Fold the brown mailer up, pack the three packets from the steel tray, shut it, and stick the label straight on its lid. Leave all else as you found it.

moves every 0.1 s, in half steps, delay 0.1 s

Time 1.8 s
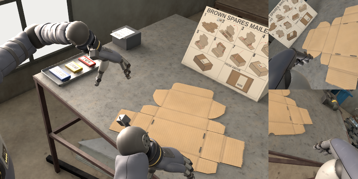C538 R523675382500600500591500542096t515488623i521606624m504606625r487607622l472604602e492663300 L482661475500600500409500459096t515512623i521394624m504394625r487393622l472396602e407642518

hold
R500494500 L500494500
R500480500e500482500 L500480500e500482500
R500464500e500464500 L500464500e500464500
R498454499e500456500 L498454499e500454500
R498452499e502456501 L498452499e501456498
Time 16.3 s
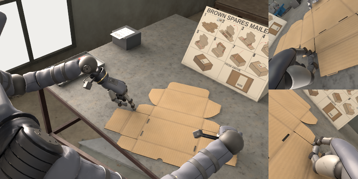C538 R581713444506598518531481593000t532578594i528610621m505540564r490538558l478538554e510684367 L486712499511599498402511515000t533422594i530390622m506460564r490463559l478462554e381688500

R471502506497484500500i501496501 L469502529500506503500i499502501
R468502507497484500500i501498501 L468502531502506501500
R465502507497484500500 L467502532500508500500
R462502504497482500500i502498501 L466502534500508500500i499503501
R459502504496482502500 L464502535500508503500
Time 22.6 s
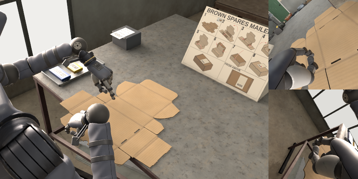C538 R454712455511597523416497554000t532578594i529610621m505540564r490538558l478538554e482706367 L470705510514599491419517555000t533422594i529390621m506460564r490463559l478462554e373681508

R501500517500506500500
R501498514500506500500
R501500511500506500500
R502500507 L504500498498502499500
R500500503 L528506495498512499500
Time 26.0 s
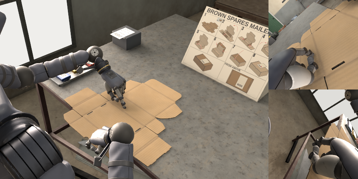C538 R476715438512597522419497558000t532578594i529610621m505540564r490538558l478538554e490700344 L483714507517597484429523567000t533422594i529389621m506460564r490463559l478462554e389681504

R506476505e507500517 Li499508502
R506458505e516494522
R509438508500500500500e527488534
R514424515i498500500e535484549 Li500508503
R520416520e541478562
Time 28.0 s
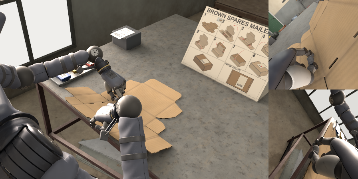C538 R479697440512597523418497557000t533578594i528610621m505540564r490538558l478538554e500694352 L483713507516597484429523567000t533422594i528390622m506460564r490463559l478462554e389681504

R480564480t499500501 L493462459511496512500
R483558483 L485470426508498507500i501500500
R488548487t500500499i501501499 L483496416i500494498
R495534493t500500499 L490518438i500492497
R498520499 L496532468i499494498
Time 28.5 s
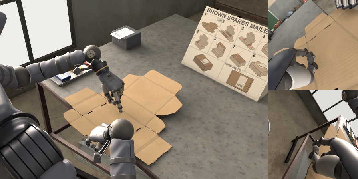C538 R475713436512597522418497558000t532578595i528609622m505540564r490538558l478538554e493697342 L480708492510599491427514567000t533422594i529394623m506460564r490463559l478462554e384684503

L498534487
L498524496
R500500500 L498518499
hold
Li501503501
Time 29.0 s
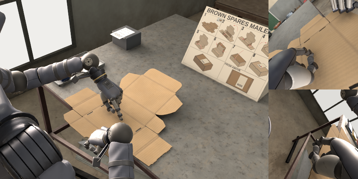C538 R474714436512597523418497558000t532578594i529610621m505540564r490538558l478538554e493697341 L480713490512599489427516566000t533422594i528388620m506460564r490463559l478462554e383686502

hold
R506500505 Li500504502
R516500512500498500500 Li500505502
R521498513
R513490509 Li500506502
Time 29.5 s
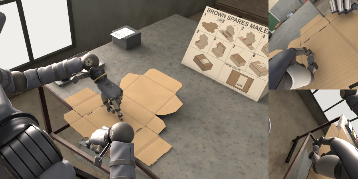C538 R476715438512597523418497557000t532578594i529610621m505540564r490538558l478538554e494697343 L480713490512599489427517566000t533422594i529388620m506460564r490463559l478462554e383686502

R508480507
R508468507 Li500506503
R512460510e513496525 Li500506503
R517458517i497499501 Li501507503
R523458525
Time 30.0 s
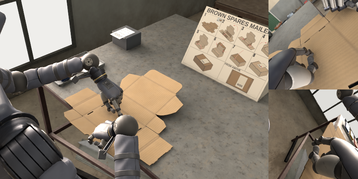C538 R479707439512597523417497556000t532578594i532610621m505540564r490538558l478538554e497695349 L480712490513599489427517566000t533422594i528387620m506460564r490463559l478462554e383686502

R531460532i496499501
R540464537i492498501 Li503509503
R546472545i491498501 Li503509503
R548486549i491497501 Li504510503
R547500546i493497501 Li504511503
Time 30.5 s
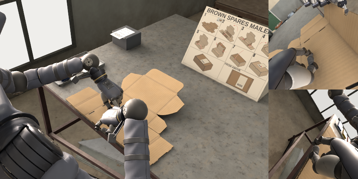C538 R487698448512597523417497556000t532578594i530611621m505540564r490538558l478538554e504691360 L480713490513599489426517566000t533422594i527388620m506460564r490463559l478462554e383686502

R541512541
R535522533i495496502 Li504511504
R523522522i497496502 Li505511504
R512516513 Li505512504
R506510505i498496502
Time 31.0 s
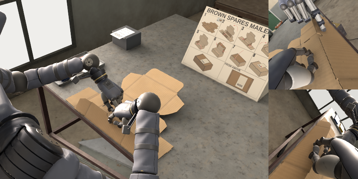C538 R495701456511597523418496556000t532578594i526611621m505540564r490538558l478538554e504690365 L480713490513599489426517565000t533422594i528388621m506460564r490463559l478462554e383686502

Ri499496501 Li504512504
Li504513504
Ri500496501
hold
Ri500495502 Li504513504
Ri500495502
Ri500495502 Li504514504
Ri500495502
Ri500495502
Ri500495502
Li503514503
Ri500495502
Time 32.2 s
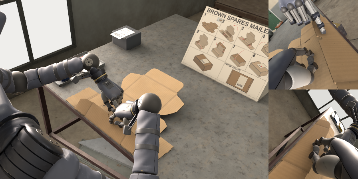C538 R495702457511597523418496557000t532578594i528610621m505540564r490538558l478538554e504691365 L481713490513599489426517565000t533422594i530390621m506460564r490463559l478462554e383686502

Li502514503
R495498496i501495501
R488484487 Li502514504
R480478477 Li502515504
R472478471i499497501e496504486 Li501515504
R468486467i498497501
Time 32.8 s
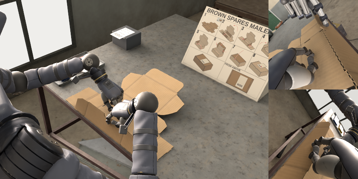C538 R491697452512597523418497557000t532578594i530607622m505540564r490538558l478538554e504691363 L481713489513599489426517565000t533422594i530390621m506460564r490463559l478462554e383686502

R463494463
R471498469i499499500 Li501515505
R485500487i500503499
Ri500505499
Li501513504
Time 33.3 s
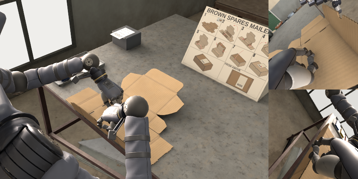C538 R485697446512597523418497557000t532578594i529608622m505540564r490538558l478538554e503692358 L481712489513599489426517566000t533422594i530391622m506460564r490463559l478462554e383686502

hold
R503490503500502500500
R508472509504510498500 Li500512503
R516468522505516497500
R524476534505518497500
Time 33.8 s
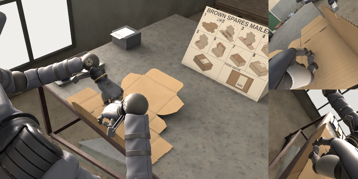C538 R487692448515596524422497562000t532578594i529610622m505540564r490538558l478538554e504691361 L480712489513599489427517566000t533422594i529391622m506460564r490463559l478462554e383686502

R523494538507518498500
R520514535507518498500
R515534526505516497500
R507550514504512498500 Li500512503
R500558506504508498500e468528475
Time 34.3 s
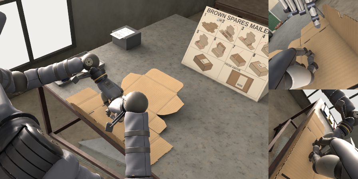C538 R492697456520594526432495573000t532578594i528610622m505540564r490538558l478538554e501693362 L480712489513599489427517566000t533422594i529391622m506460564r490463559l478462554e383686502

R499558502503506500500
R499550502503504500500 L492502506505500507500
R500540500 L486478517508498509500
R499532502500502500500 L482460530509496508500
R499528502 L481452537506494505500i500501501
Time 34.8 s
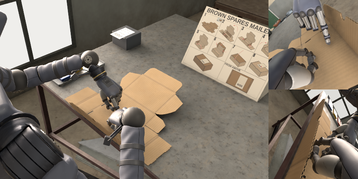C538 R492709457522594527435493575000t532578594i528610621m505540564r490538558l478538554e496698356 L478708493509599492425512565000t533422594i529402624m506460564r490463559l478462554e382684504

R498524499 L478456547502492501500i500491498
Ri502498500 L473470564498488496500i500489497
L469482579494484492500
Ri503495502 L464490588492482491500
Ri504496502 L463494592492482488500
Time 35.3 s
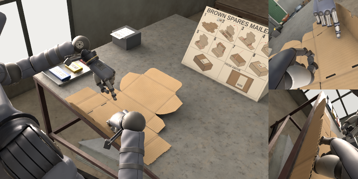C538 R491711456520594529435490575000t532578594i526613620m505540564r490538558l478538554e495698355 L470700510514599491418517555000t533422594i529391622m506460564r490463559l478462554e374680508

Ri504496502 L464494593493482486500
Ri504494502 L467496590492480488500
Ri505493502 L475498587494480489500
Ri505492503 L490506579494482489500
R500516500 L508516570495482490500
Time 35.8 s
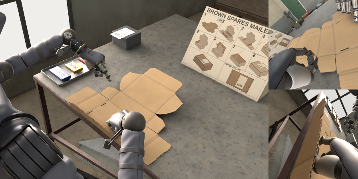C538 R491710457520593530435490575000t532578594i527612620m505540564r490538558l478538554e495698355 L463699534528595488413530538000t533422594i529391622m506460564r490463559l478462554e367679509

Ri505492503 L526526565496482489500
Ri505492503 L538532560498482490500
Ri505491503 L543536551498484490500
L541540541498484490500
Ri505490503 L535544530499486492500
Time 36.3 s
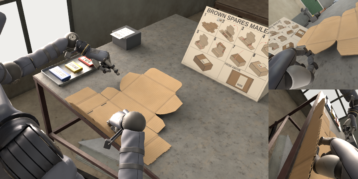C538 R492710457520593530435490576000t532578594i528612621m505540564r490538558l478538554e494699355 L473707549539592490411540522000t533422594i529391622m506460564r490463559l478462554e378680508

L528548516501490493500
Ri505489503 L520538507500492494500
L510520504
Ri505489503
hold
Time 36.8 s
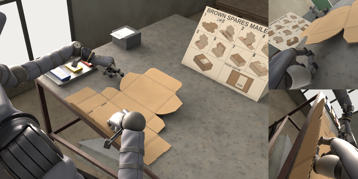C538 R491710457520593530436489576000t532578594i528611621m505540564r490538558l478538554e494699355 L477715551543590492412544517000t533422594i529391622m506460564r490463559l478462554e382681506

Ri505489503
Ri505488504 L504504495
L509506489
L516508482
L522504477e503504497
Ri505488503 L523490480498504493500
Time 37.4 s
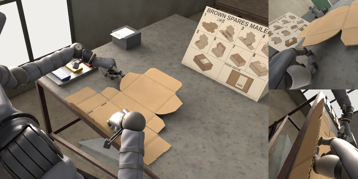C538 R491710457520593530436489576000t532578594i529611621m505540564r490538558l478538554e494699355 L480716547543590492412544517000t533422594i529391622m506460564r490463559l478462554e382683505

L515470486496512480500
Ri505487503 L508466488494516474500
L500476484494514479500
Ri505487504 L499486480495512485500i500499499
L497488479495512485500i500498499
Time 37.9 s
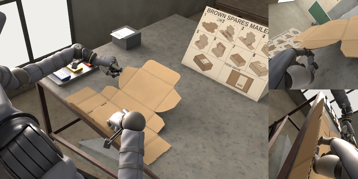C538 R491710457520593530436489576000t532578594i529611621m505540564r490538558l478538554e494699355 L482709543557580482423559524000t533422594i528391622m506460564r490463559l478462554e384684503

L494490476495512485500
Ri504486504 L494496471495514488500
L495498469495514488500i501499500
L495498466495514488500
L495498466495516490500i502499500
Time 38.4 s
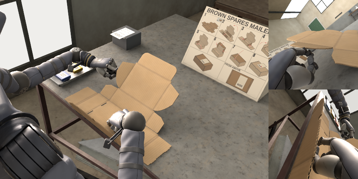C538 R491710457519593530436489576000t532578594i529610621m505540564r490538558l478538554e494699355 L480706535564571471435570530000t533422594i528390621m506460564r490463559l478462554e384687501

L495498469497518495500
L496498470496520499500
Ri504486503 L495500469496520502500i502499499
L495500472497520503500
L494498474500520506500
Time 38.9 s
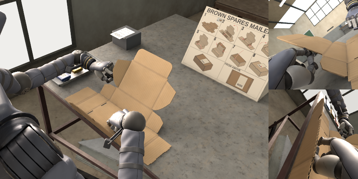C538 R491710457519593530436489576000t532578594i529610621m505540564r490538558l478538554e494699355 L478706526559568457443573537000t533422594i528390621m506460564r490463559l478462554e387686501

L493496475502522510500i502499499
L493498475504522511500
Ri504486504 L494498476504520511500
L494500476504520514500i502499500
L494500476504520517500t499500501i502500500
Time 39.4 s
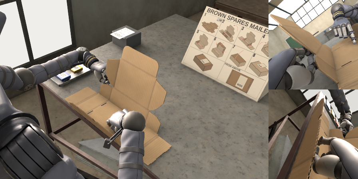C538 R491710457519593530436489576000t532578594i529610621m505540564r490538558l478538554e494699355 L476705519543574448444567549000t533422594i528390621m506460564r490463559l478462554e391682503

L494502476505518515500
Ri504485504 L494502476507516517500
L494502479507514517500
L494502482510512516500i503500500
L496502483510512516500
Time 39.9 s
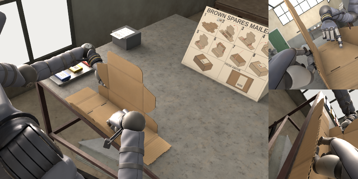C538 R491710457519593530436489576000t532578594i529610621m505540564r490538558l478538554e494699355 L473705514524582448442555560000t532422595i528390621m506460564r490463559l478462554e393679504

L494502482513512519500
L494502476520512523500e495490509
Ri503485504 L495502475526510525500e494490510
L502500476530510523500i502501501e501486508
L504498483527508518500
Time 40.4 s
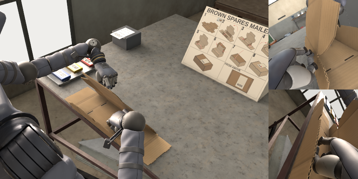C538 R491710457519593530436489576000t532578594i529610621m505540564r490538558l478538554e494699355 L472705509502593463440531574000t532422595i529389621m506460564r490463559l478462554e393676507

L502502489518504513500i502502501
Li503502501
L498510496505502504500i503501500
hold
hold
Li504503501
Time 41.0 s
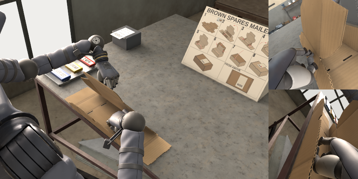C538 R491710457519593530436489576000t532578594i528610621m505540564r490538558l478538554e494699355 L472704508497595470439522576000t532422595i528388620m506460564r490463559l478462554e393675507

Ri504485504 Li504504501
Li504505501
hold
Ri504484505 Li504505502
L500510497
Li504506502
Ri505486504
hold
Li503506502
hold
Ri505486503
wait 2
Ri505485503 L502510504498500496500
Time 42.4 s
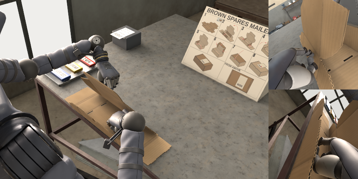C538 R491710457520593530436489576000t532578594i529610621m505540564r490538558l478538554e494699355 L472704508497595470439522576000t532422595i529389621m506460564r490463559l478462554e394675507

L507508517485498487500i503507502
L511508530480494480500
L514508536483490477500i501504502
L515510534486486477500i501502501
L512514535489486480500i501500501
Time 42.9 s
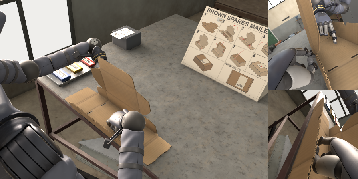C538 R491710457520593530436489576000t532578594i529610621m505540564r490538558l478538554e494699355 L476705514516588456439544566000t532422595i531395623m506460564r490463559l478462554e395676506

L507516532493484486500i500501501
L498516527498482493500i500499499
L492516525500480497500i499499499
L490516523500480497500i499497498
L483518525500478497500i498496499
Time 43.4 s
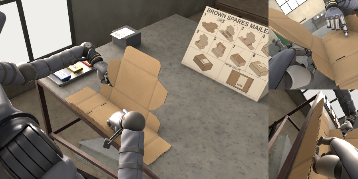C538 R491710457520593530436489576000t532578594i529610621m505540564r490538558l478538554e494698355 L475709522530585457433551554000t532422595i531394623m506460564r490463559l478462554e390679505

Ri504484504 L469524529500474503500i498497499
L468520525499478504500
L484510513
L497504503500498500500
Ri503485504 L503502500
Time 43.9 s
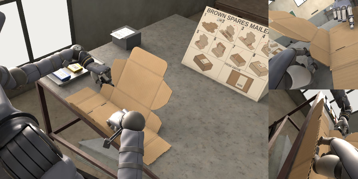C538 R491710457519593530436489576000t532578594i529610621m505540564r490538558l478538554e494698355 L470713526535585461425550544000t532422595i529391622m506460564r490463559l478462554e381683504

hold
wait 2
Ri503485505 L503504500
hold
hold
Ri503486504
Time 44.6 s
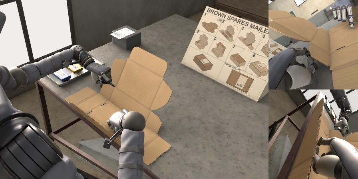C538 R491710457519593530436489576000t532578594i529610622m505540564r490538558l478538554e494698355 L470713526535585462425550544000t532422595i529391622m506460564r490463559l478462554e382683504

hold
L499502504
L485502511502494504500
L472500518503490508500
L465500522503488508500
Ri503486503 L467500519505488507500
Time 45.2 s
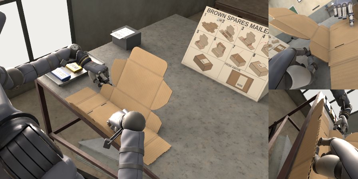C538 R491710457519593530436489576000t532578594i529610622m505540564r490538558l478538554e494698355 L465713530533588465421546540000t532422595i529391622m506460564r490463559l478462554e376684505

L482498503
L493492483
Ri503485503 L482484469e457508495
L466480457
L466482447504498498500
